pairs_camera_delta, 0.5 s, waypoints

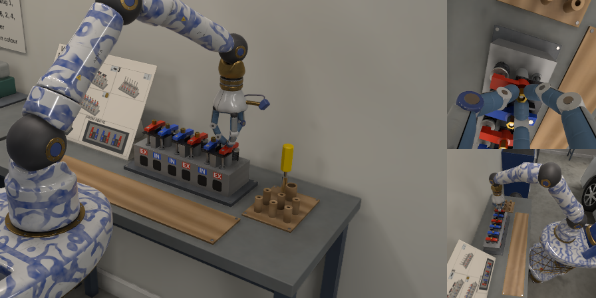R 14 -23 1437, -4 90 43, -71 28 -64, 7, tips 0 -12 146, 10 6 146, -10 6 146. Base. Camera 737, 4 -90 -43

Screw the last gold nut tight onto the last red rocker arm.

position x=+0 y=+0 z=+0 rotation rx=+1.5 ry=-36.6 rz=-17.3 grip=+8 thumb thumb_x=+0 thumb_y=-5 thumb_z=+0 index index_x=+4 index_y=+2 index_z=+0 middle middle_x=-4 middle_y=+2 middle_z=+0 | base forward=+0 left=+0 turn_left=+0.0
